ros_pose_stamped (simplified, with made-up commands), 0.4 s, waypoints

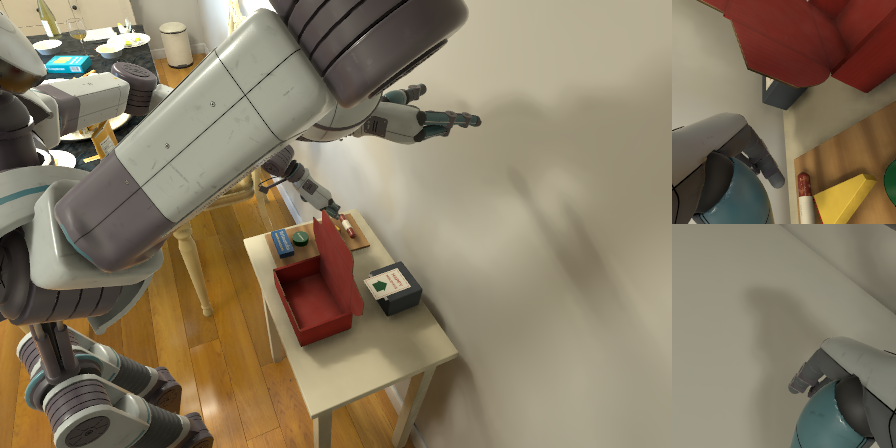R 659 -321 658, 98 -19 -3, -19 -98 0, 83, tips 21 -14 152, 22 125 154, 8 55 93. L 726 57 112, 52 5 -85, -9 100 1, 35, tips 22 -20 153, 21 -96 154, 8 -55 93. Camera 33 -686 1015, 51 52 -69, 73 -68 3
right_pose: {position: {x: 0.6591, y: -0.3215, z: 0.6578}, orientation: {x: 0.715, y: -0.070, z: 0.692, w: 0.068}}
right_gripper: {position: 0.0835}
right_thumb: {thumb_x: 0.0214, thumb_y: -0.0137, thumb_z: 0.1519}
right_index: {index_x: 0.0220, index_y: 0.1255, index_z: 0.1541}
right_middle: {middle_x: 0.0084, middle_y: 0.0548, middle_z: 0.0930}
left_pose: {position: {x: 0.7256, y: 0.0574, z: 0.1122}, orientation: {x: -0.040, y: 0.961, z: 0.015, w: 0.273}}
left_gripper: {position: 0.0353}
left_thumb: {thumb_x: 0.0215, thumb_y: -0.0196, thumb_z: 0.1530}
left_index: {index_x: 0.0213, index_y: -0.0960, index_z: 0.1544}
left_middle: {middle_x: 0.0084, middle_y: -0.0546, middle_z: 0.0927}

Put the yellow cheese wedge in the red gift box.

right_pose: {position: {x: 0.6591, y: -0.3216, z: 0.6574}, orientation: {x: 0.715, y: -0.070, z: 0.692, w: 0.068}}
right_gripper: {position: 0.0839}
right_thumb: {thumb_x: 0.0212, thumb_y: -0.0135, thumb_z: 0.1519}
right_index: {index_x: 0.0218, index_y: 0.1295, index_z: 0.1525}
right_middle: {middle_x: 0.0084, middle_y: 0.0548, middle_z: 0.0929}
left_pose: {position: {x: 0.7177, y: 0.0525, z: 0.0304}, orientation: {x: -0.028, y: 0.962, z: 0.013, w: 0.272}}
left_gripper: {position: 0.0358}
left_thumb: {thumb_x: 0.0216, thumb_y: -0.0198, thumb_z: 0.1530}
left_index: {index_x: 0.0212, index_y: -0.0960, index_z: 0.1543}
left_middle: {middle_x: 0.0091, middle_y: -0.0546, middle_z: 0.0929}
